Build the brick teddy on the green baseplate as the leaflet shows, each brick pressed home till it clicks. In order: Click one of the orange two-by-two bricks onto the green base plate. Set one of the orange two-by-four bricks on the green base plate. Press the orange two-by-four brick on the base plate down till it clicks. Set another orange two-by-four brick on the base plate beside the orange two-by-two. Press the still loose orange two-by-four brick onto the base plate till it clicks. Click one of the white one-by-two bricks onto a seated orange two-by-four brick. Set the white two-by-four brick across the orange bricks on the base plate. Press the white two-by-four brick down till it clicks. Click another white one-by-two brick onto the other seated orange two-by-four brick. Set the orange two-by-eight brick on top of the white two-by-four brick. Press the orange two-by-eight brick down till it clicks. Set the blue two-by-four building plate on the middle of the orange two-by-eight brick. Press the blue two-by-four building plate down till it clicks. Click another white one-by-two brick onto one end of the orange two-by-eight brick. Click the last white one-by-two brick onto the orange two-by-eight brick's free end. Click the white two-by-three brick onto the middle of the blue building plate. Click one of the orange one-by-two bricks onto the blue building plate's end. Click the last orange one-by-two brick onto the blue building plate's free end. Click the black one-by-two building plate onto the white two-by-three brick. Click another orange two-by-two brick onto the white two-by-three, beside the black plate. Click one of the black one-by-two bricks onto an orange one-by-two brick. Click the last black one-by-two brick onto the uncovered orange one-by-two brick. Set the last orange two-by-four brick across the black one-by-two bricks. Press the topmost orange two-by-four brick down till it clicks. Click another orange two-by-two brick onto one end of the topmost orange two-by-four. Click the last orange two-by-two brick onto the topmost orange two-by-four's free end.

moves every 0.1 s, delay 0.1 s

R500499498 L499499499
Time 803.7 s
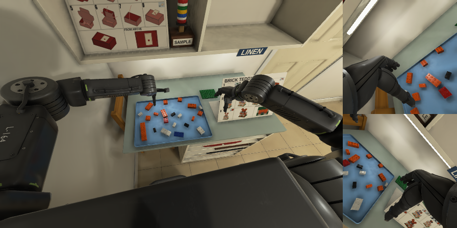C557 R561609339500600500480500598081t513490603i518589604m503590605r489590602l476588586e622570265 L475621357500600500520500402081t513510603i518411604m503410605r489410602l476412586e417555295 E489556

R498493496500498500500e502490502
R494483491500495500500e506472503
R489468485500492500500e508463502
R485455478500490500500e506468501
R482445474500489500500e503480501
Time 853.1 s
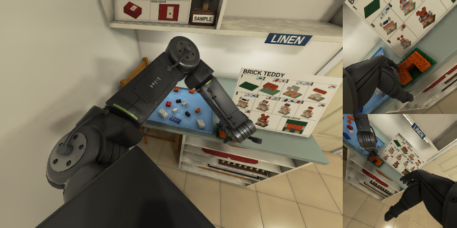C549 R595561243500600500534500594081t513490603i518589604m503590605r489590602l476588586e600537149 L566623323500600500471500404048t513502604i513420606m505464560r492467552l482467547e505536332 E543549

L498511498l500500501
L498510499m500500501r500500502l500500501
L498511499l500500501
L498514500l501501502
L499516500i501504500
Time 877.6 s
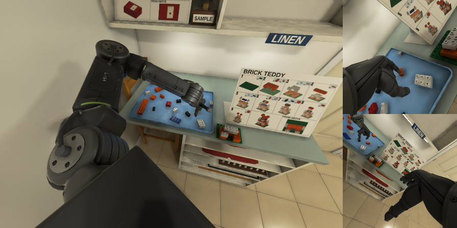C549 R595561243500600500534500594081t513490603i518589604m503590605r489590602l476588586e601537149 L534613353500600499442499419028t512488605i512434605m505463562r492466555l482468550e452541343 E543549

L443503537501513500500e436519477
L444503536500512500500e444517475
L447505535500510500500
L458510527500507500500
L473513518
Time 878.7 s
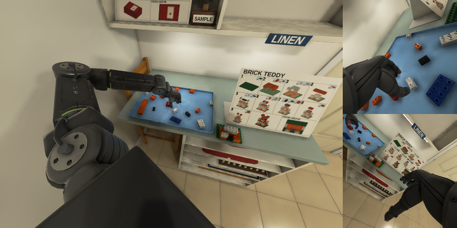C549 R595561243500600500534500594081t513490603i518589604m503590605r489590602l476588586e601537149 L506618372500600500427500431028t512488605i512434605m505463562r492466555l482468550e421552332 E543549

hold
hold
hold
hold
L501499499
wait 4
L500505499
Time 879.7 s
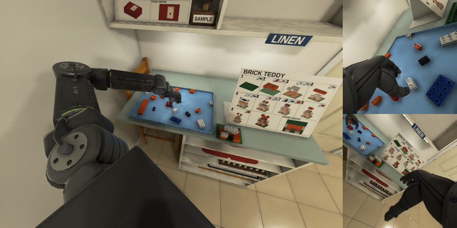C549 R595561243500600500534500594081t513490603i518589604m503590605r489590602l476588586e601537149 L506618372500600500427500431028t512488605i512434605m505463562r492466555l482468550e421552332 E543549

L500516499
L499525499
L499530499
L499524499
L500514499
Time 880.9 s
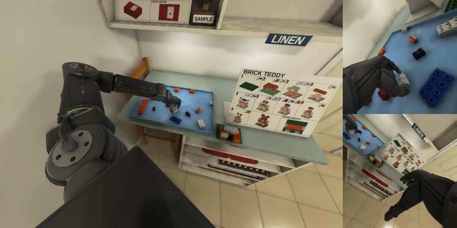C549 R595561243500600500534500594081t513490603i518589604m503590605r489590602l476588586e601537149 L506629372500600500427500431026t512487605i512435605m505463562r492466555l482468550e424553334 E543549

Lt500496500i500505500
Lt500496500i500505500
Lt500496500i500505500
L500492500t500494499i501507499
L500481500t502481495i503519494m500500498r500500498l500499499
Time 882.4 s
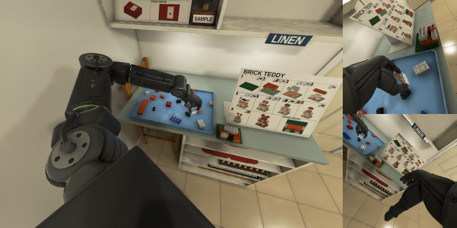C549 R595561243500600500534500594081t513490603i518589604m503590605r489590602l476588586e601537149 L533614354499600500406499465015t512480604i514442605m506463555r492466549l482467544e438549340 E543549

L552499464500523499500m500499498r499499499l500499499
L552499464500524499500
L552498464500523499500
L551498463500523499500r500499499
L551498464500521499500
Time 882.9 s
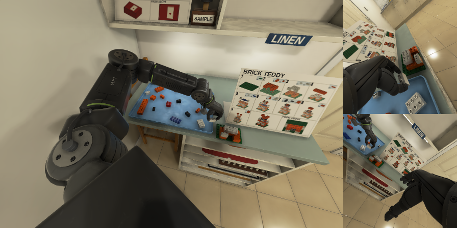C549 R595561243500600500534500594081t513490603i518589604m503590605r489590602l476588586e600537149 L555613339500600500400500498015t512480604i514442605m506462553r491466548l482465543e458548345 E543549

L551498464500520500500
L551499464499518500500
L550499465500515499500
L542504470500511499500
L529509479
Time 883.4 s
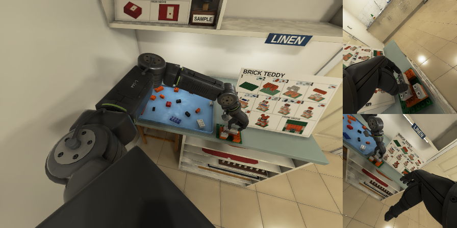C549 R595561243500600500534500594081t513490603i518589604m503590605r489590602l476588586e600537149 L577613324499600500403499525015t512480604i514442605m506462553r492465548l482465543e481550343 E543549

L515511488
L505508495
hold
hold
hold
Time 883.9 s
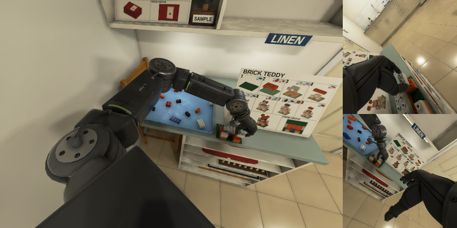C549 R595561243500600500534500594081t513490603i518589604m503590605r489590602l476588586e600537149 L583617320500600500404500528015t512480604i514442605m506462553r492465548l482465543e490553341 E543549

L498506500500496500500
L498512501500494500500
L498515501500494500500
L498514501
L499511500
L499509500
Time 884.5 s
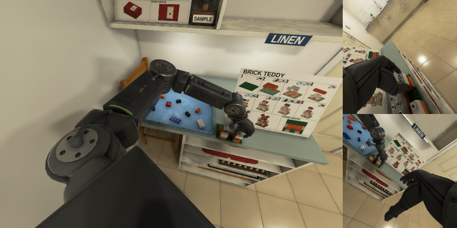C549 R595561243500600500534500594081t513490603i518589604m503590605r489590602l476588586e600537149 L582621320499600500403499523015t512480604i514442605m506462553r492465548l482465543e490555341 E543549

hold
hold
hold
L499502500
L499504500
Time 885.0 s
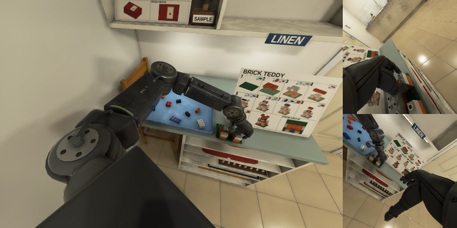C549 R595561243500600500534500594081t513490603i518589604m503590605r489590602l476588586e600537149 L583623320500600500403500523015t512480604i514442605m506462553r492465548l482465543e491556341 E543549

L499506499
L498507499
hold
hold
L499504500
hold
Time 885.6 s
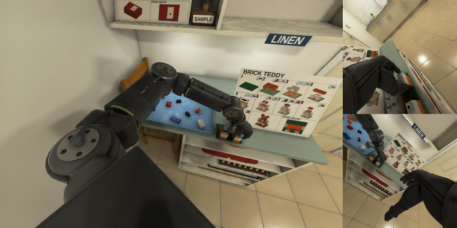C549 R595561243500600500534500594081t513490603i518589604m503590605r489590602l476588586e601537149 L583624320500600500403500522015t511480604i513442605m506462553r492465548l482465543e491557341 E543549

hold
Lt504475492i503524491r500499499
L499501500t501491498i501509498r500499500
L499499500t500501500i501500500r500501500
L499498500t500501500i501499500r500501500
L498497500t500501500i500498500
L498493500t500501500i500498500
L498488500t500506500i500495500m500500501r500500501l500500501
L494480502t501507500i500493500m500501505r500501503l500502502
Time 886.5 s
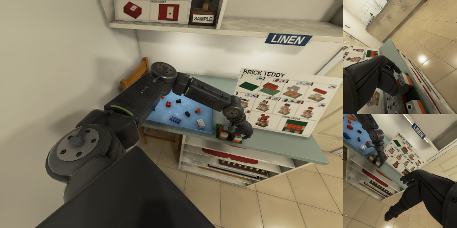C549 R595561243500600500534500594081t513490603i518589604m503590605r489590602l476588586e600537149 L582624320499600500403499523020t511483604i513439605m506462553r492465547l482465543e491556340 E543549

L487475505t501505500i499495500l500501504
L471477513i499498500m500500505r500501505l500501503
L455483521t501500500m500500505
L443491526r500500503l500500501
L438496528499499500500m500500503r500500502l500500501
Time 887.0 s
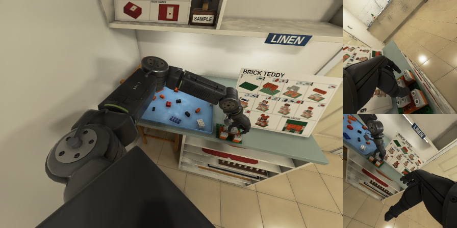C549 R595561243500600500534500594081t513490603i518589604m503590605r489590602l476588586e600537149 L575615324500600500403500522029t512489604i513433605m506463559r492467553l482467547e481553343 E543549

L437499528l500500501
L436500529r500500501l501500501
L437500529500499501500l501500502
L437500529
L437500528
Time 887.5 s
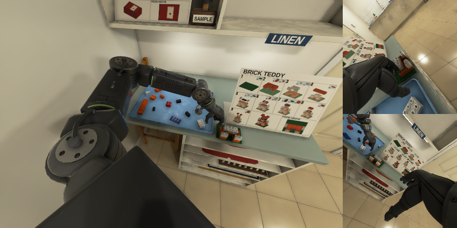C549 R595561243500600500534500594081t513490603i518589604m503590605r489590602l476588586e600537149 L549614336500600500402500521028t512488604i512433605m506463562r492467555l482467548e455553345 E543549

L436500528500499500500l500500501
L437500529
L437500529
L437500529500499501500
L437500528
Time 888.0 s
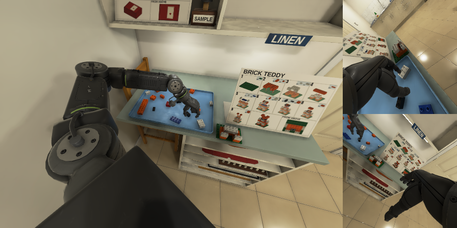C549 R595561243500600500534500594081t513490603i518589604m503590605r489590602l476588586e601537149 L524614348501600500402501520028t512488604i512433605m506463562r492467555l482467550e431554337 E543549

L437500528500499501500
L438500528500499501500
L438500529
L438500529500499500500
L438500529500499500500
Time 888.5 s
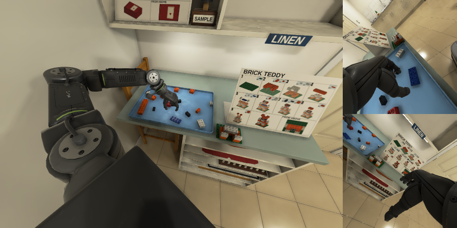C549 R595561243500600500534500594081t513490603i518589604m503590605r489590602l476588586e601537149 L497614360500600500402500518028t512488604i512433605m506463562r492467555l482467550e415554327 E543549

L438500528
L438499528500499501500
L438499528500499501500
L439500528
L442503526
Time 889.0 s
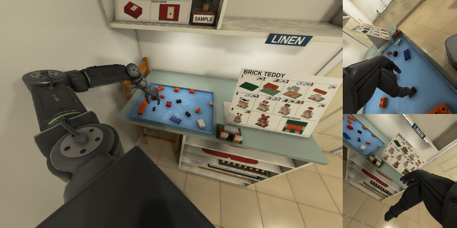C549 R595561243500600500534500594081t513490603i518589604m503590605r489590602l476588586e601537149 L471614372500600500401501517028t512488604i512433605m506463562r492467555l482467550e408552320 E543549

L455508520
L471513513
L486511506
hold
hold
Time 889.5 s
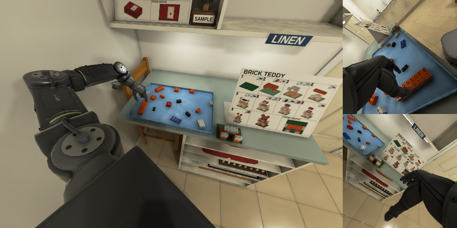C549 R595561243500600500534500594081t513490603i518589604m503590605r489590602l476588586e601537149 L454618380500600499401500517028t512488604i512433605m506463562r492467555l482467550e409553321 E543549

hold
L500501498
L500510498
L500521498500499500500
L500528499
L500528499
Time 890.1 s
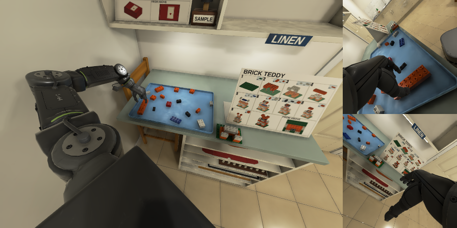C549 R595561243500600500534500594081t513490603i518589604m503590605r489590602l476588586e601537149 L454621381500600499401500517028t512488604i512433605m506463562r492467555l482467550e410553322 E543549

L500519499
hold
hold
hold
L500500499t500497500i500503500
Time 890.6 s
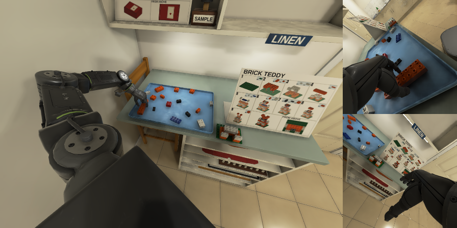C549 R595561243500600500534500594081t513490603i518589604m503590605r489590602l476588586e601537149 L454629380500600499401500516028t512488604i512433605m506463562r492467555l482467550e411554323 E543549

Lt500495500i500505500
L500501499t500495500i500505500
Lt500496500i500505500
Lt500496500i500505500
L500496499t500496500i500506500
L500485499t500499500i500501500
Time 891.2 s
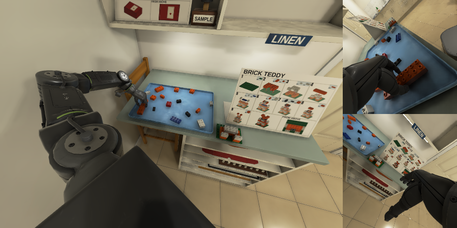C549 R595561243500600500534500594081t513490603i518589604m503590605r489590602l476588586e601537149 L454629380500600500401500516019t513483604i513440606m506463562r492467555l482467550e412554324 E543549

L503472498t501489498i502512497m500500499l500500499
L517461493t502477493i504523492m500500497r500500498l500500498
L534457486t503468487i505531486
L553466478t503469488m500500497r500500497l501500498
L565477473t504469488i504531486m500500497l501500498
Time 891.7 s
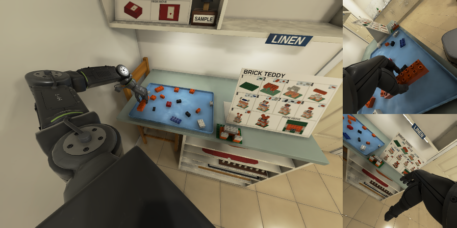C549 R595561243500600500534500594081t513490603i518589604m503590605r489590602l476588586e601537149 L459619379500600500401500516015t512480604i514442605m506463560r492467554l482467548e409553321 E543549

L573488470500497500500r500500498
L575492470500493499500m500500497r500500498l500500498
L576494469500485499500
L576495469500478499500m500500498r500500498l500500498
L576494468500471499500m500500498r500499498
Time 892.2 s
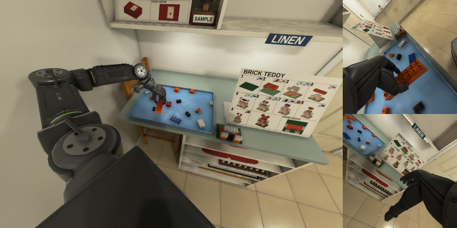C549 R595561243500600500534500594081t513490603i518589604m503590605r489590602l476588586e601537149 L487612368499600500400499509015t513480604i512442605m506463556r492467550l482467546e412553324 E543549

L576495468500467499500
L576494468500465499500e539508529
L577494469501464498500e552509533
L577494470501462498500m500499499r499499499l500499499e566509535
L577494470501461498500e581509534
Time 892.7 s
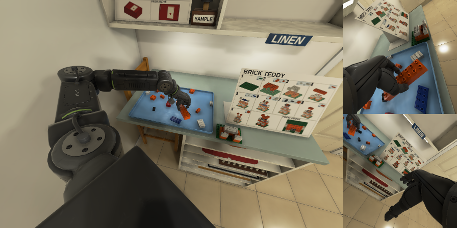C549 R595561243500600500534500594081t513490603i518589604m503590605r489590602l476588586e601537149 L519610355498600499407498464015t513480604i512442605m506463554r492466549l482467544e425556334 E543549

L577494470501461498500
L577495469501462499500e606501520
L576496469501464499500t503469487r500499499l500499499e611486509
Re501501500 L576498469501466500500e617462495
L573499471501468500500e615451479
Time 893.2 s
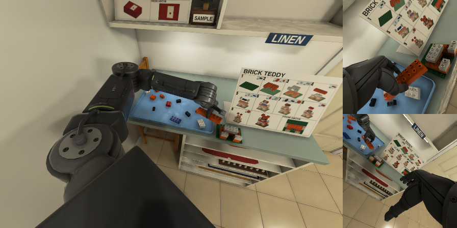C549 R595561243500600500534500594081t513490603i518589604m503590605r489590602l476588586e600536149 L551608342500600498439499421016t513480604i512442605m506462553r491465547l482466543e463557345 E543549

L566500474502471500500e603452467
L549504480502480500500e576467467
L531510487501489499500e549482474
L514510494
hold
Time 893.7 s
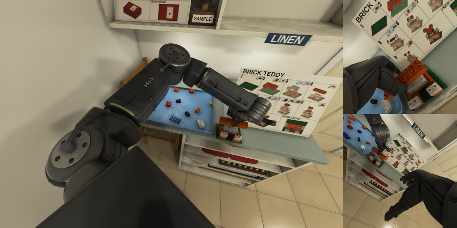C549 R595561243500600500534500594081t513490603i518589604m503590605r489590602l476588586e600537150 L576610333499600500471500404016t513480604i512442605m506462553r491464547l482465543e501541335 E543549

hold
hold
hold
L499499499
hold
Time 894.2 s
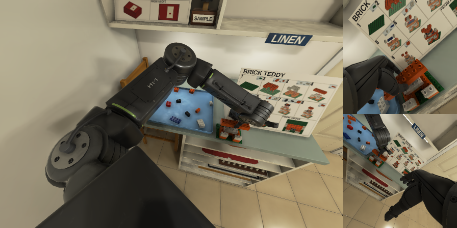C549 R595561243500600500534500594081t513490603i518589604m503590605r489590602l476588586e600537149 L578612332500600500472500404016t513480604i512442605m506462553r491464547l482465543e504540334 E543549

L498499500
Lt502469488
hold
hold
L498506500500501500500e502496498
L498512500500502500500e505495496
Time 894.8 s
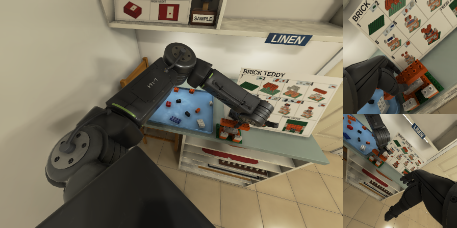C549 R595561243500600500534500594081t513490603i518589604m503590605r489590602l476588586e600537149 L578612332500600500472500404016t512480604i512442605m506462553r491464547l482465543e504540334 E543549

L499515500e506494495
L499514500e507497495
L499511500e506499496
L498509500e506499496
Le504498497
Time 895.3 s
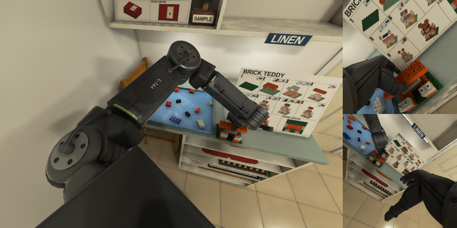C549 R595561243500600500534500594081t513490603i518589604m503590605r489590602l476588586e600537149 L578618332500600500470500405016t512480604i512442605m506462553r491464547l482465543e506539332 E543549

hold
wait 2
Lt501484495i503517495
L499500500t500499500i500500501
Lt500501500i500499500
L499499500t500501500i500499500
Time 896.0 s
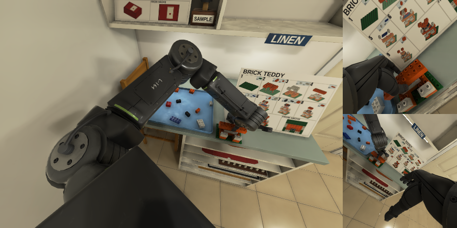C549 R595561243500600500534500594081t513490603i518589604m503590605r489590602l476588586e600537149 L578618332500600500470500405018t512481604i512441606m506462553r491464547l482465543e507538331 E543549

Lt500501500i500499500
L499498500t500502500i500498500
L498493500t500508500i500492500m500501503r500500502l500501503
L498488500t500506500i500493500m500502506r500501503
L498484498i500497500m500502506r500501506l501502505
L498485496t501500500m500500505r500501505l500500503
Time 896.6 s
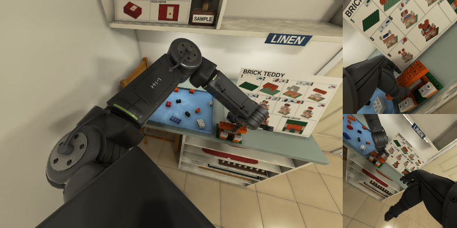C549 R595561243500600500534500594081t513490603i518589604m503590605r489590602l476588586e600537149 L577616332500600500470500405028t512489604i512433606m506464557r491465549l482466545e506537331 E543549

L496489490t500499500m500500504r500500503l500500502
L493495484r500500502l500500501e504489494
L492499482500499500500l500500501
L493502485
L496506491r500500501l501500501
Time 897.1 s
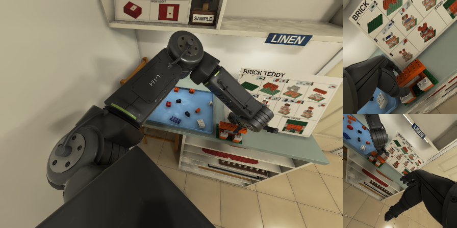C549 R595561243500600500534500594081t513490603i518589604m503590605r489590602l476588586e600537149 L576613327500600500471500404027t512488604i512434606m506464562r492466554l481467549e506533330 E543549

L497509496
L498510499r500501501
L499509500l500501501
L498511499i501499500
L498514500i501500500
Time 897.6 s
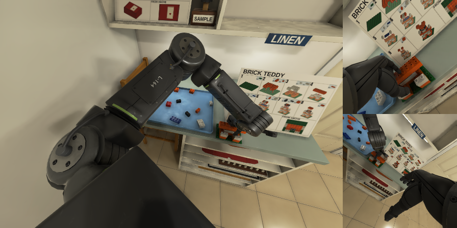C549 R595561243500600501534499594081t513490603i518589604m503590605r489590602l476588586e601537150 L576615326501600501471501404027t512488604i512433605m506464562r492466556l482467550e508534330 E543549

L498516500
L498516500
L498516500i502502501
Li502502501
hold
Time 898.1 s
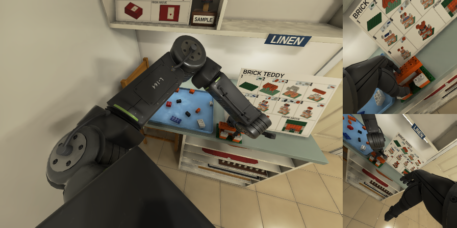C549 R595561243500600501534499594081t513490603i518589604m503590605r489590602l476588586e601537151 L576616326502600503471504404027t512488604i512433604m506464562r492467556l482468550e509535331 E543549

hold
L499510500
L499505500i502501502
L499500500
L499496500i502502502e498495500
L499492500
L499488499i501501500
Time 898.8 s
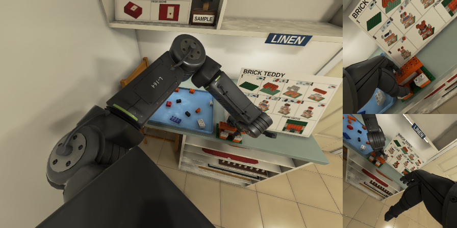C549 R595561243500600500534500594081t513490603i518589604m503590605r489590602l476588586e601537150 L576615326501600502471502404027t512488604i513434606m506464562r492467556l482468550e508535330 E543549

L498482499i499500499
L498481500i499499499
L498485500
hold
hold
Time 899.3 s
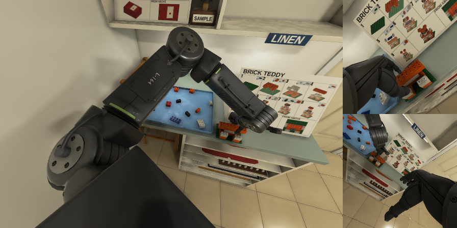C549 R595561243500600500534500594081t513490603i518589604m503590605r489590602l476588586e600537149 L575609325500600500471500404027t512488604i513434606m506464562r492467556l482468550e506531330 E543549

hold
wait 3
L499500501
hold
hold
hold
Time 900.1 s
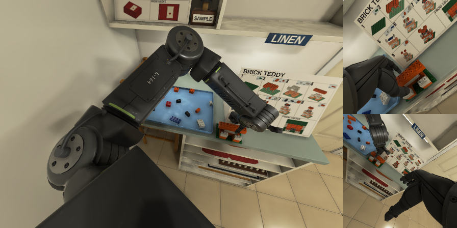C549 R595561243500600500534500594081t513490603i518589604m503590605r489590602l476588586e600537149 L575609325500600500471500404027t512488604i513434606m506464562r492467556l482468550e506530330 E543549

Li499499500
Lt500503500i499496500
Lt500509501i499489501
Lt500517500i500483499
Lt501519499i501483498
Lt500513498i501489498
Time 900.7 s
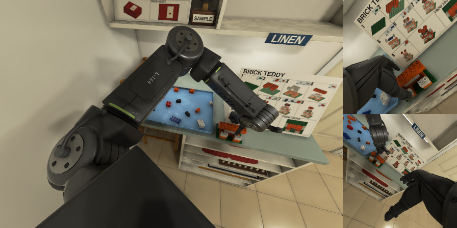C549 R595561243500600500534500594081t513490603i518589604m503590605r489590602l476588586e600537149 L575609325500600500471500404047t512501605i512419606m506464562r492467556l482468550e506531330 E543549

hold
hold
hold
L497499501t500494501i500502501
L489494504t501490499i500508501
L479489508500501500500t501487494i500511496
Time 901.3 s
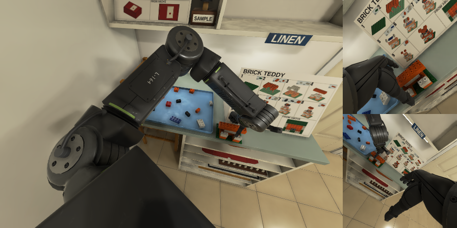C549 R595561243500600500534500594081t513490603i518589604m503590605r489590602l476588586e600537149 L575609326500600500471500404056t512506604i513413604m506464562r492467556l482468550e506531330 E543549

L462489516500502500500t500487488i500512491
L448494522500504500500t500490488i500511487
L438499526500505500500t500496496i500506495
L434503527500506500500t499495499i500505500m500500499r500500499l500499499
L434505527500507501500t500500498i500500497m499500500r500499500l501500500
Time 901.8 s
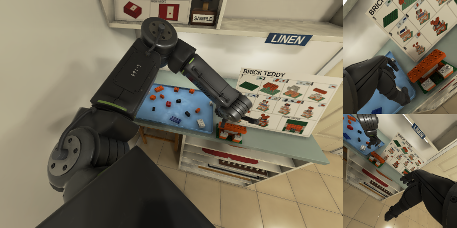C549 R595561243500600500534500594081t513490603i518589604m503590605r489590602l476588586e600537149 L557606333501600500467500406031t513490593i513431595m506464562r492467556l482468550e490527337 E543549

L434508527500507501500t500498497i500501496
L435509527500507501500
L435511526500507501500t500494499i501506499r500500499l500500499
L435511527500507501500t499500500i500501500r500501500l500499500
L435513526500507500500t500501500
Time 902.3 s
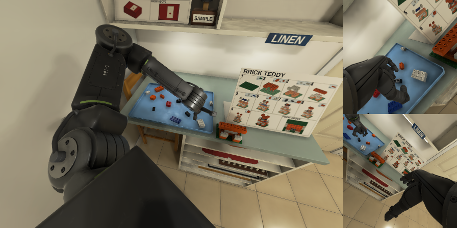C549 R595561243500600500534500594081t513490603i518589604m503590605r489590602l476588586e601537149 L530610345500600500457500410024t513486590i513435591m505464562r492466555l482467550e457532342 E543549

L438518525500506500500l500500501
L444524522500505500500
L460529516
L477530509500502501500r500499500
L490522503
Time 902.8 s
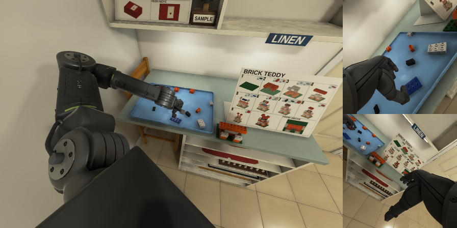C549 R595561243500600500534500594081t513490603i518589604m503590605r489590602l476588586e601537149 L508619354500600500450500414027t513488590i513433591m505464562r492467556l482467550e426545334 E543549

hold
hold
hold
hold
hold
L500500500
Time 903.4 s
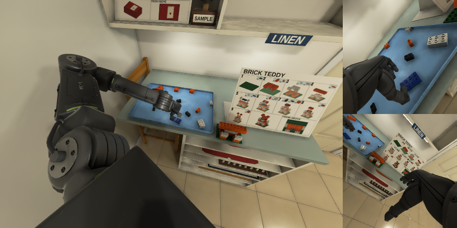C549 R595561243500600500534500594081t513490603i518589604m503590605r489590602l476588586e601537149 L506623355500600500449500414027t513488590i513433591m505464562r492466556l482467550e425547334 E543549

hold
L500505500
L500515500
L500525500
L500529499
L500524499
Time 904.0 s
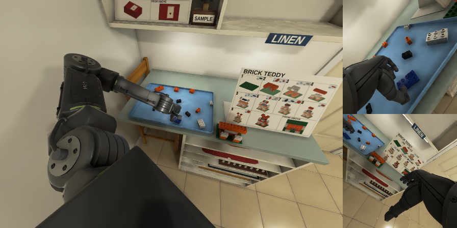C549 R595561243500600500534500594081t513490603i518589604m503590605r489590602l476588586e601537149 L507629355500600500449500414027t513488590i513433591m505464562r492466556l482467550e427548336 E543549

L500514499
hold
L499501499
Lt500501500
hold
Lt500499500i500503500
Lt501497500i501505500
